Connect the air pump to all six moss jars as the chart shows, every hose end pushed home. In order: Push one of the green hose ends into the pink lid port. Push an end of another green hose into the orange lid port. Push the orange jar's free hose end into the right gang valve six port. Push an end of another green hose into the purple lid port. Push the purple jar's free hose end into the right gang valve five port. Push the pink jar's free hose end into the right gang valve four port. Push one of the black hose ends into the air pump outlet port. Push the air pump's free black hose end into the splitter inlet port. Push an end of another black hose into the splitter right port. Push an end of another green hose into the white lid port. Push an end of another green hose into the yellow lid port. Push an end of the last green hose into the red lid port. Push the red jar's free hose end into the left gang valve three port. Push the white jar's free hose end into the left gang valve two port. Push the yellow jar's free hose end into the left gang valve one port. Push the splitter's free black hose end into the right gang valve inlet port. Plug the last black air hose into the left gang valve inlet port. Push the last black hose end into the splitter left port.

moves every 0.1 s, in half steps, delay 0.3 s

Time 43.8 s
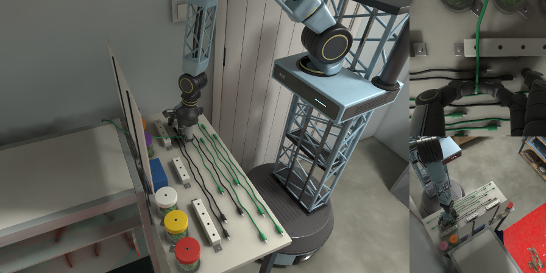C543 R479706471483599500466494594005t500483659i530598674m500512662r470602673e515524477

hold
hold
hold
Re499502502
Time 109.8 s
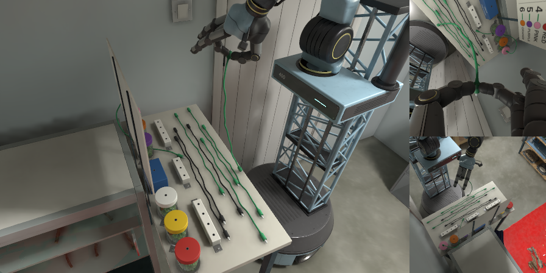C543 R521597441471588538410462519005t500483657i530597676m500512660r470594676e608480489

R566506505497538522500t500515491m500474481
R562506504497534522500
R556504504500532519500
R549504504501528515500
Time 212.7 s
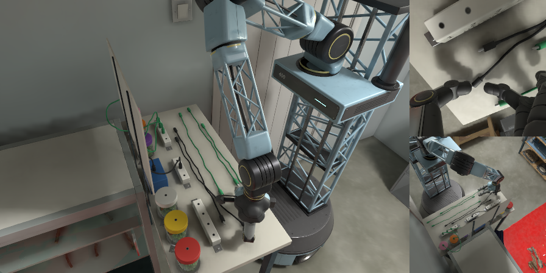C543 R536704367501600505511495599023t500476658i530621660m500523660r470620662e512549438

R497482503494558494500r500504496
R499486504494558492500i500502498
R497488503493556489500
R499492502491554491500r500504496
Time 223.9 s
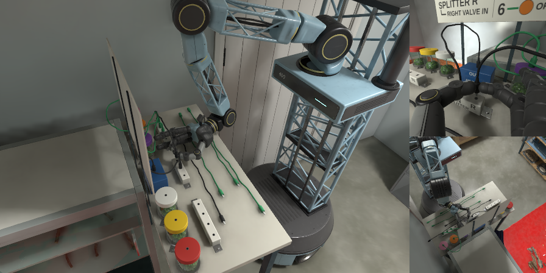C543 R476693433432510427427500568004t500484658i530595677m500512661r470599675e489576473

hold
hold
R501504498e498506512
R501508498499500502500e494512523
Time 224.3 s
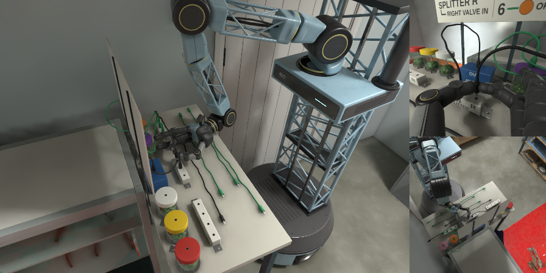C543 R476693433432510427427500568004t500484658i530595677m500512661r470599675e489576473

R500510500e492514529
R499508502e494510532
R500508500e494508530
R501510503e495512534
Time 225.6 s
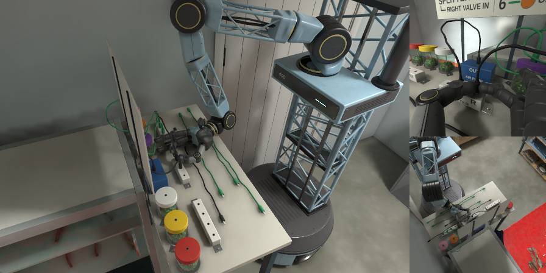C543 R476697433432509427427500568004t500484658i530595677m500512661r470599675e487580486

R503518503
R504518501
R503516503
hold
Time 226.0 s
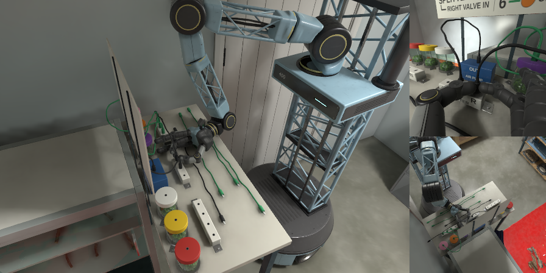C543 R476698433432508427427500568004t500484659i530595677m500512661r470599675e487582486

R502516501
hold
hold
hold
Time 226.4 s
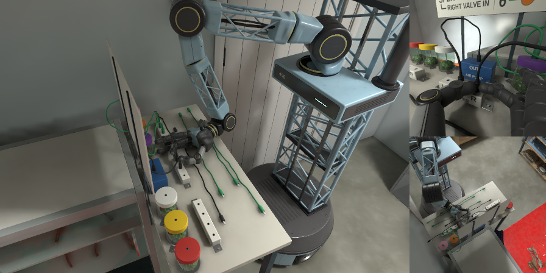C543 R476699433432508427427500568004t500484659i530595677m500512661r470599675e486583486

R502502501t500516490i500503498m500474482r500502499
R502494501t500508494i500514492m500485490r500505497
R502492501t500499498i500517491m500500497r500516490
Rt500496500i500522486m500505499r500523484
R500494500t500496500i500517488m500506499r500519485
Ri500513490r500509492
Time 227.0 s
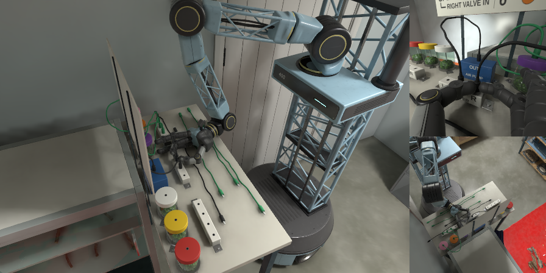C543 R476699433432509427427500568004t500484659i530598674m500512661r470601674e487582486

Rm500502500r500509492
Rr500511491
Rr500512490
hold
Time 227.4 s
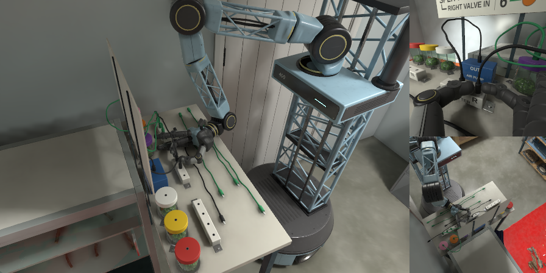C543 R476698433432509427427500568013t500481658i530622659m500517660r470616664e487582486

R503500509r500508493
R519498519t500501500
R536496531r500508493e497510547
R552492539r500510491e497516585
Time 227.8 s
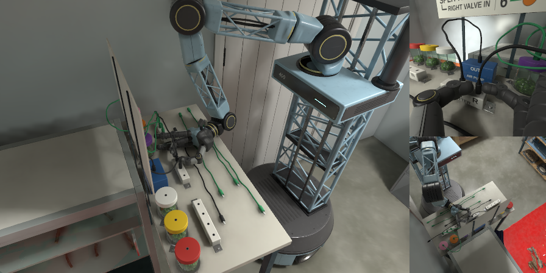C543 R476698432432509427426500568014t500480658i530623658m500518660r470620661e487582486

R559490543r500513488e500524608
R559490539r500517485e504526602
R552490532501504503500r500520482e505526592
R543490529r500521481e508524583
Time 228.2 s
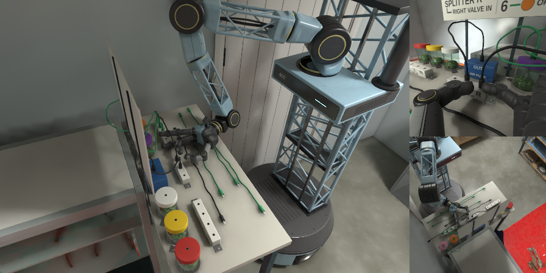C543 R483697436433508426426500567014t500481658i530623658m500518660r470613666e486583494

R533494522e509522573
R516496508500502500500r500500499
Rr500495505
R500500500r500494506
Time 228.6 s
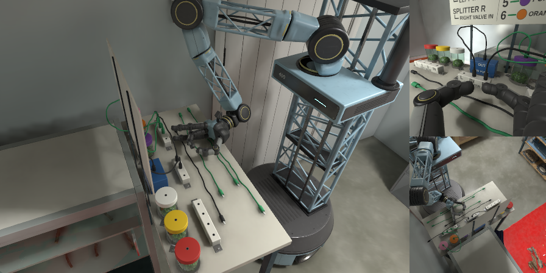C543 R493695442432508427427500568013t500481658i530623658m500518660r470627655e487588513

hold
hold
hold
R501500498
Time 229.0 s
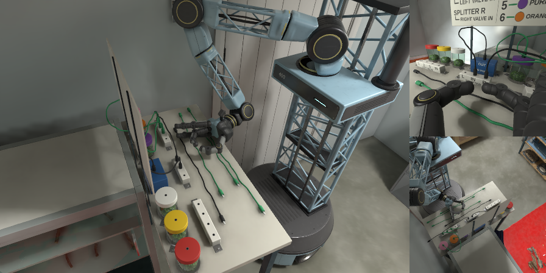C543 R495694443432508428427499569013t500481658i530623658m500518660r470627655e488590518

hold
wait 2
R485484487509502497500t500497500m500502500
R469466473517506493500t500494500m500505500
R455448459524510491500e523378493
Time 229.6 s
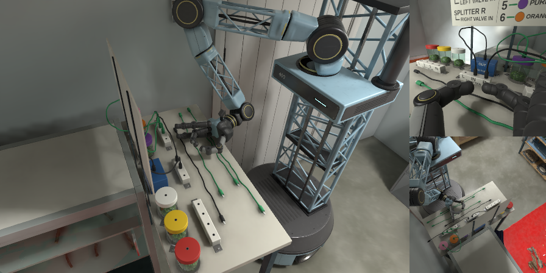C543 R496694443432508427427499569013t500481658i530623658m500518660r470625657e488590518

R449442456529512489500e539372522
R453442459530516485500e543368504
R463450458529518482500
R468458456527520482500
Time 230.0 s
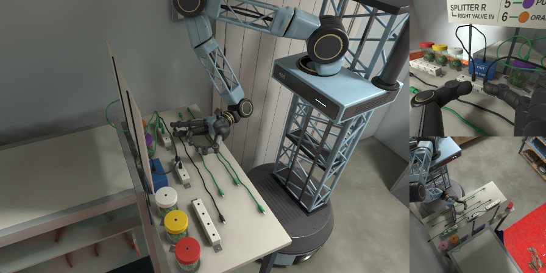C543 R490689438430517431430495571021t500477658i530623658m500521660r470625657e490576515

R477464461525522483500
R491476470521526482500
R503486472517530480500i500502498
R509492473516534478500
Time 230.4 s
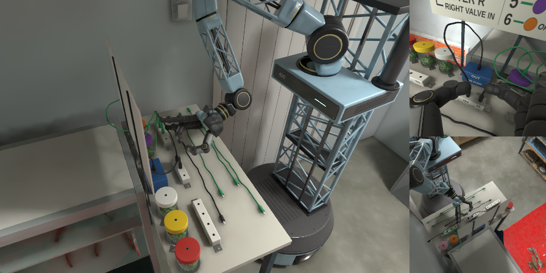C543 R481679430425538445438488577024t500475658i530623658m500523660r470625657e498550510

R515498475514536477500
R520504479510538476500
R523510480508538475500
R526510479508540475500
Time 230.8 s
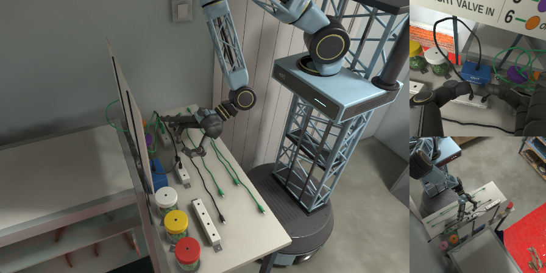C543 R481676424423554466452486587024t500475658i530623659m500523660r470625657e506535493

R528510478507542473500
R529512476503546472500e512492458
R530514479502548469500e507500466
R530516479499550466500e511498466
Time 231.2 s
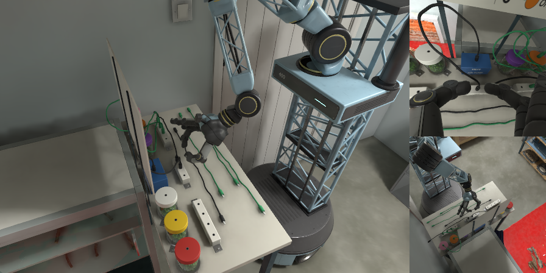C543 R486677421428568490474487596024t500475658i530623659m500523660r470625657e511530480

R532514475497552465500e503504480
R534514475492552466500
R532518479490552467500
R529518482487550468500
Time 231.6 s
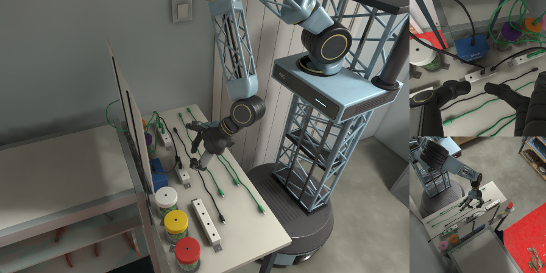C543 R493680417444582512505489599024t500475658i530623659m500523660r470625657e513528472

R532518481485550470500
R531518483482550471500
R531520483480550472500e466540552
R531522483475550473500
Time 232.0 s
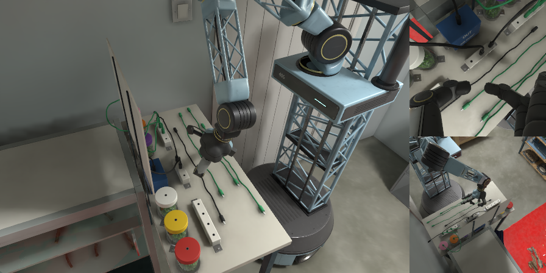C543 R501683412470593521538491592024t500475658i530623659m500523660r470625657e510532473

R532522485474550477500
R532524487473546478500
R532528487474544483500
R524536491477538486500
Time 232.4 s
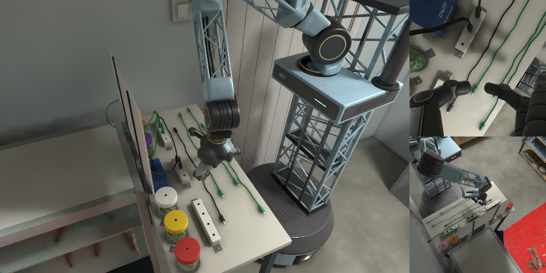C543 R509687407496599513567493574024t500475658i530623659m500523660r470625657e504539482

R522544492480532489500
R518548496484524492500
R513544498487518496500
R508528501491510497500
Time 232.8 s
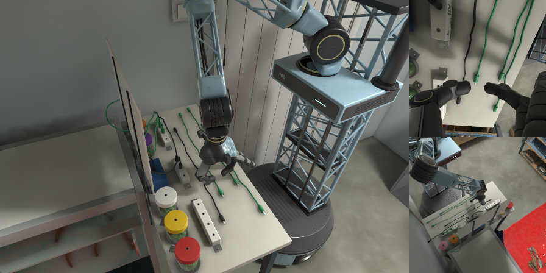C543 R515692403509599495586495551024t500475658i530623659m500523660r470625657e501543490

R504512501
hold
hold
hold
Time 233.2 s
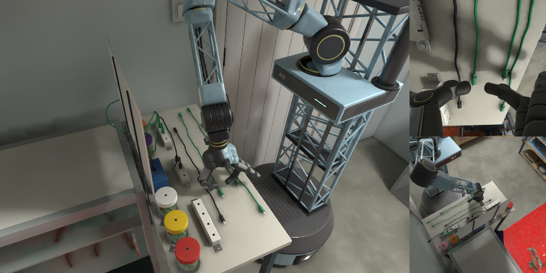C543 R518700402512598485592495539024t500475658i530623659m500523660r470625657e498548491

hold
hold
R497500501
hold
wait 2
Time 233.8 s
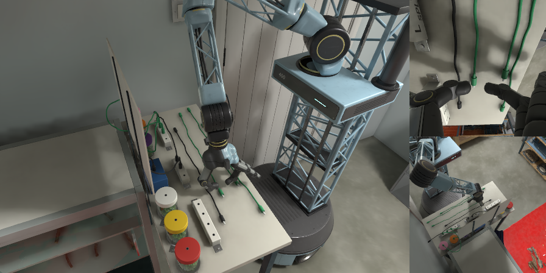C543 R518700402512598484592495539024t500475658i530623659m500523660r470625657e498548492

R499514496504502501500
R498526493506504502500
R499530489506504502500
R498524493
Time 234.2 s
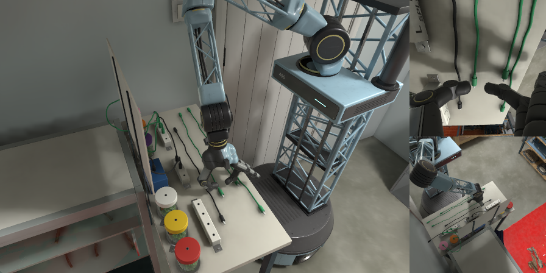C543 R518700402512598484592495539024t500475658i530623659m500523660r470625657e498548492

R499516497
R498510499
hold
hold
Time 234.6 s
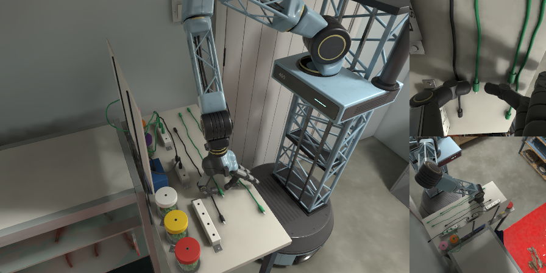C543 R517706401511599487593495537024t500475658i530623659m500523660r470625657e497551486

hold
Rt500504500i500502498m500497500
Rt500505500m500495500
Rt500505500m500495500
Rt500504500m500495500
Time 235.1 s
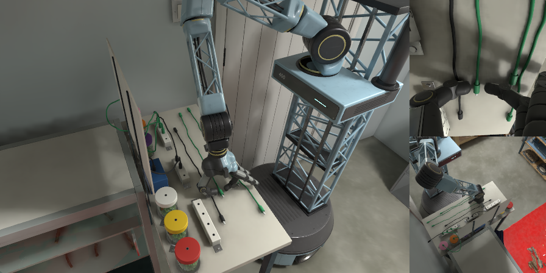C543 R517707401511599487593495537024t500475658i530623659m500523660r470625657e497552485

Rt500503500m500495500
Rt500503500m500495500
Rt500504500m500495500
Rt500504500m500495500
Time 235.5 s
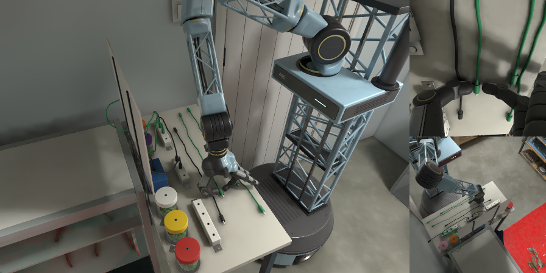C543 R517707401511599487593495537014t500480658i530622660m500518660r470625657e497552485

Rt500500499m500499500
Rt500503498i500501499m500494497r500497502
Rr500495504
Ri500499500r500495504
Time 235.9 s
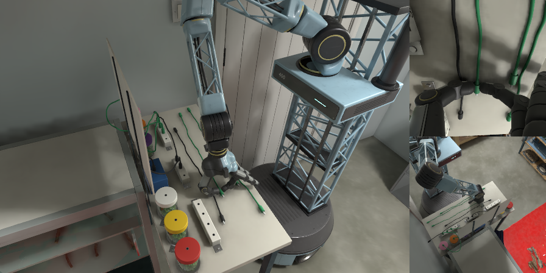C543 R517707401511599487593495537007t500483659i530622660m500513661r470625657e497552485

Rt500504498m500494497r500496504
Ri500500499m500493497r500496504
Rt500505497i500502498m500493496r500495504
Ri500503498m500492496r500499501
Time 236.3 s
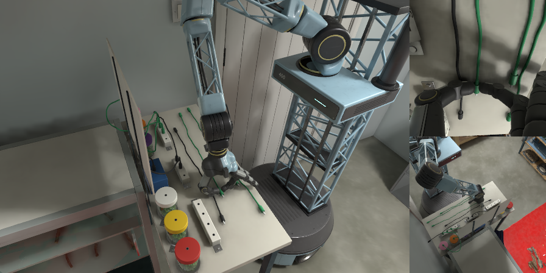C543 R517707401511599487593495537006t500483658i530620661m500512660r470621660e497552485

Rt500506497m500491495
Ri500503497m500490495r500499500
Rt500507496i500502499m500489494r500499500
hold
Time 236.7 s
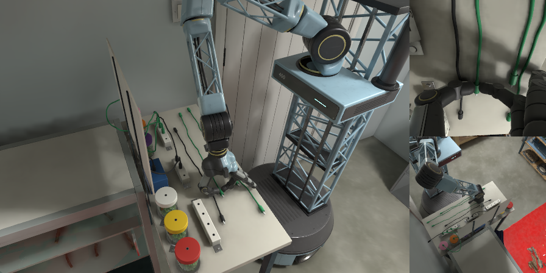C543 R517707401511599487593495537006t500483658i530615665m500512660r470616664e497552485

Rt500508496i500501499m500488493r500495503
Ri500499501m500487493r500494504
Rt500509495i500496503m500486492r500494504
Ri500497502r500496503
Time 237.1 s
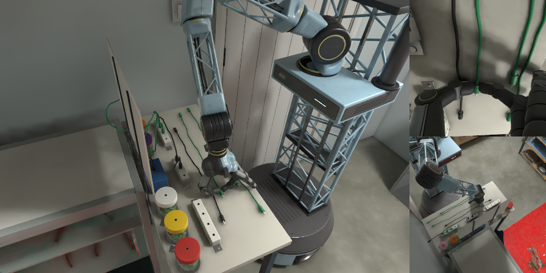C543 R517707401511599487593495537005t500483658i530616664m500512660r470616664e497552485

Ri500499500m500485491r500497502
Rt500510495i500498501m500484491r500497502
R502486501502500501500t500510494i500495503m500483490
R503462503t500511494i500493504r500498502
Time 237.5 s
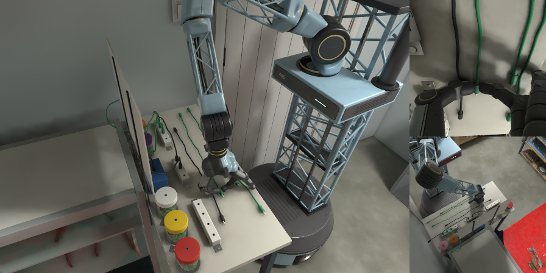C543 R517707401511599487593495537005t500483658i530614666m500512660r470610668e497552485

R504434508501498503500i500493504m500482489r500498502
R504414512501498503500e528442541
R505398516504496501500t500512493i500497502m500481488e537434548
R508388522506496502500t500513492i500497502m500480487e546428551
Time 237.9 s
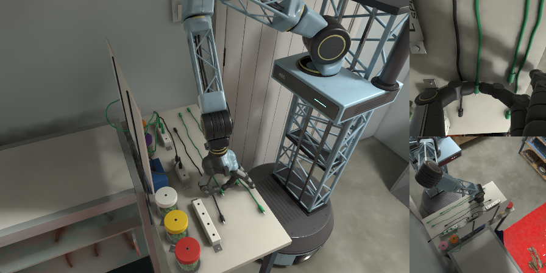C543 R518704401510599488593495537005t500483658i530610668m500512660r470607670e498549486

R510382527508494503500e554426552
R511382529508492503500i500497502m500479486e558428553
R509382528508492503500e561430552
R509384530508494503500t500514491i500497501m500478485r500499500e565434551
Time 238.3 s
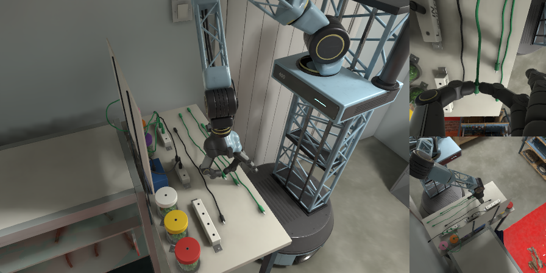C543 R518683405508599490592496539005t500483658i530605671m500512660r470606671e506535495

R511384531507494504500e570436551
R511384531508492503500t500515491i500497501m500476484r500498501e572442549
R511382531508492503500t500516490i500498501m500476483r500495502e573446548
R509382528508494503500e573452548
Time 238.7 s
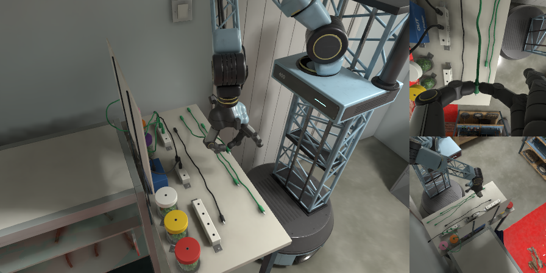C543 R521659411505600495590497544005t500483658i530601673m500512660r470605672e520519506

R511382531509494505500t500517489i500498502m500475482r500495503e573456546
R509382530509492505500i500497502m500474482r500496502e570462542
R508382528511492506500e569466534
R504384525514490509500
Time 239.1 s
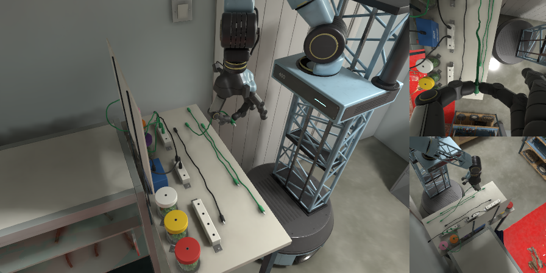C543 R523635417502600500588498548005t500483658i530599674m500512660r470600673e536507516

R498416512518486515500i500498500r500498501
R488468492521484518500
R479508476525484521500e532462403
R476522471522486522500e535464396
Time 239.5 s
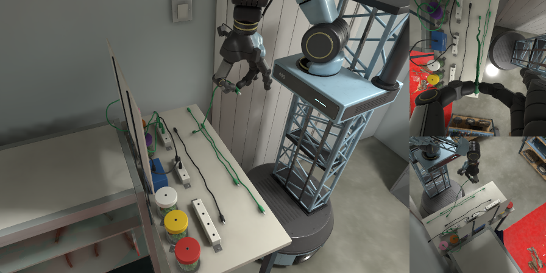C543 R524610424496600506585500553005t500483659i530596676m500512660r470596676e551499524

R481522475516490520500e527476412
R482522479511492516500e517486425
R480524478511492516500e505494436
R482524477511492516500e487502443
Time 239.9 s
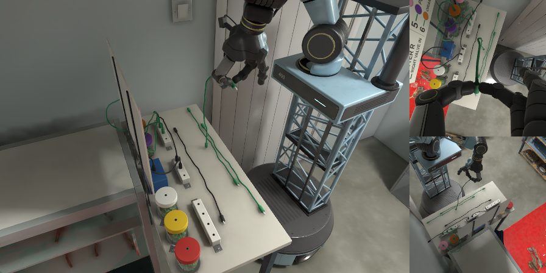C543 R521608421481596520578502563005t500483659i530594676m500512660r470595676e558492509

R485526476511492516500
R479526476511492516500
R478528472511492518500
R479528470511492518500
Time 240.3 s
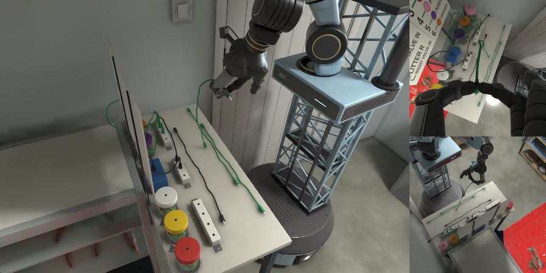C543 R517613416469591527574505567005t500483659i530594676m500512660r470595676e558491495

R479528470513492519500
R475530468513492519500
R470534463513490523500
R469536460515490526500
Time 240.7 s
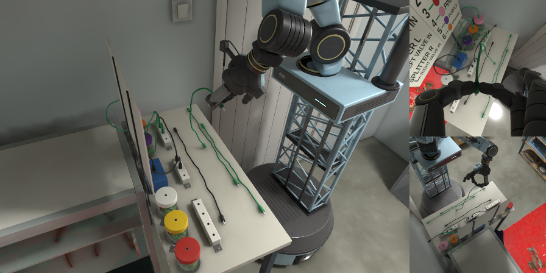C543 R512619411457584533569508572005t500483659i530594676m500512660r470595676e550496484

R468540458516488527500
R464548456520486530500
R459558453521486530500
R456570449523484531500
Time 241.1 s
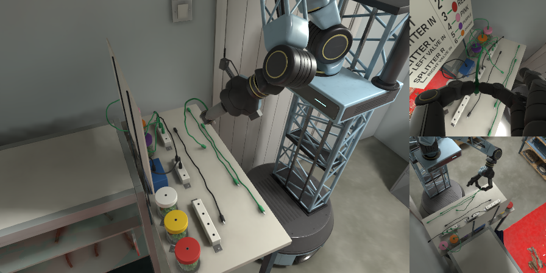C543 R506626404443573537563510577005t500483659i530594676m500512660r470595676e541503469

R451580450525482534500e456602384
R450588454525480534500e462612386
R447594457525478534500e471618391
R446596459525478532500
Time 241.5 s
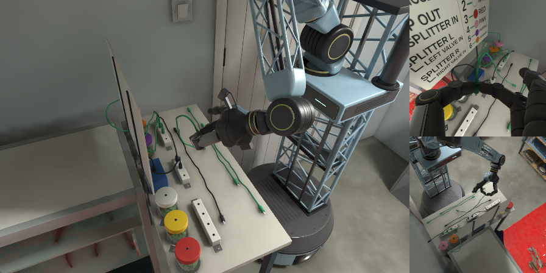C543 R497637395427554541554510584005t500483659i530594676m500512660r470595676e532518447

R446596465522480528500
R448592474517482525500e494606424
R452580486511484518500e512578432
R460566493508488513500e513560449
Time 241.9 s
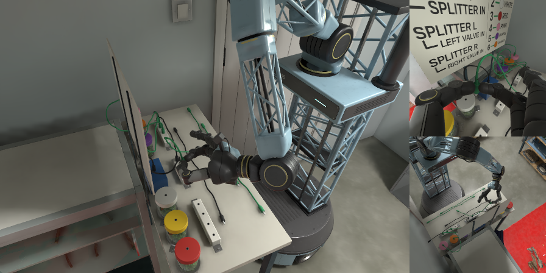C543 R486655385412529537540504591005t500483659i530594676m500512660r470595676e526542425

R470550496506492508500e504550468
R477538501503496505500
R486520504
hold
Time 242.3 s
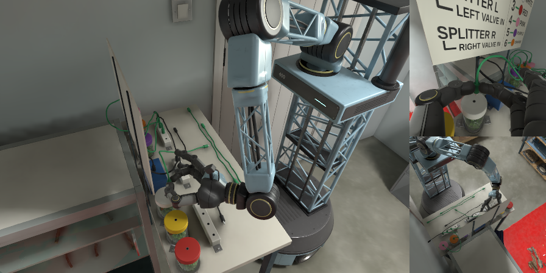C543 R476671381405512530531500595005t500483659i530594676m500512660r470595676e527559411

hold
hold
hold
hold
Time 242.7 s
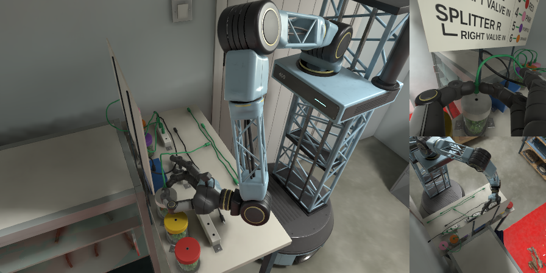C543 R473676381405509529529500596005t500483659i530594676m500512660r470595676e526565409

hold
hold
hold
hold
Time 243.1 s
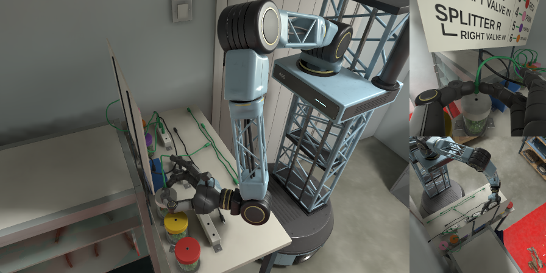C543 R473676381405510529529500596005t500483659i530594676m500512660r470595676e526565409

hold
hold
hold
hold
